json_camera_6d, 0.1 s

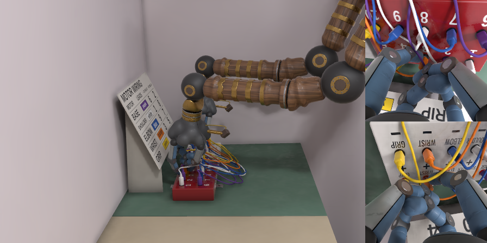R 44 74 1830, -15 98 9, -78 -6 -63, 0, tips 0 17 151, 17 1 178, 0 -24 112, -17 1 178. L 9 149 1552, -10 89 44, 61 41 -68, 0, tips 0 -17 150, 20 -1 179, 0 25 112, -20 0 179. Base. Camera 600, -6 -97 -25
{"right": {"position": [0.044, 0.074, 1.830], "rotation": [0.613, 0.167, -0.772, -0.776, -0.057, -0.628], "gripper": 0.000, "thumb": [0.000, 0.017, 0.151], "index": [0.017, 0.001, 0.178], "middle": [0.000, -0.024, 0.112], "ring": [-0.017, 0.001, 0.178]}, "left": {"position": [0.009, 0.149, 1.552], "rotation": [0.787, -0.204, 0.582, 0.609, 0.406, -0.682], "gripper": 0.000, "thumb": [0.000, -0.017, 0.150], "index": [0.020, -0.001, 0.179], "middle": [0.000, 0.025, 0.112], "ring": [-0.020, 0.000, 0.179]}, "base": [0.000, 0.000, 0.000]}

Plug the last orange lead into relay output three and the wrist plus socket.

{"right": {"position": [0.046, 0.079, 1.832], "rotation": [0.612, 0.163, -0.774, -0.777, -0.053, -0.627], "gripper": 0.000, "thumb": [0.000, 0.010, 0.156], "index": [0.019, 0.001, 0.178], "middle": [0.000, -0.026, 0.114], "ring": [-0.019, 0.001, 0.178]}, "left": {"position": [0.010, 0.153, 1.553], "rotation": [0.788, -0.205, 0.581, 0.609, 0.404, -0.683], "gripper": 0.000, "thumb": [0.000, -0.014, 0.157], "index": [0.020, 0.000, 0.179], "middle": [0.000, 0.026, 0.113], "ring": [-0.020, 0.000, 0.179]}, "base": [0.000, 0.000, 0.000]}
